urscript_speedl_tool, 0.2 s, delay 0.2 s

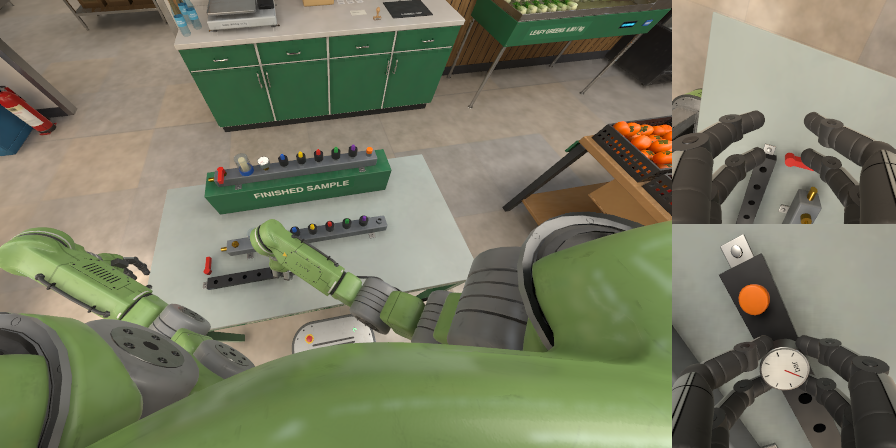R -167 773 239, 0 100 0, -20 0 -98, 18, tips 19 -16 146, 18 18 146, -18 18 146, -18 -17 146. L -574 661 158, 0 100 0, -46 0 89, 33, tips 18 24 147, 18 -25 147, -18 -24 147, -18 24 147. Base. Head -10 62. Camera 1632, 0 88 47, 100 0 0

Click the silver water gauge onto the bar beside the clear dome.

speedl(in_tool([0.000, -0.003, -0.072, 0.00, 0.00, 0.00]), a=5) # right
rq_move(249) # right
set_thumb([0.000, 0.000, 0.000]) # right
set_index([0.000, 0.000, 0.000]) # right
set_middle([0.000, 0.000, 0.000]) # right
set_ring([0.000, 0.000, 0.000]) # right
speedl(in_tool([0.000, 0.000, 0.000, 0.00, 0.00, 0.00]), a=5) # left
rq_move(188) # left
set_thumb([0.000, 0.000, 0.000]) # left
set_index([0.000, 0.000, 0.000]) # left
set_middle([0.000, 0.000, 0.000]) # left
set_ring([0.000, 0.000, 0.000]) # left
set_base([0.000, 0.000, 0.00])
set_head([0.00, 0.00])
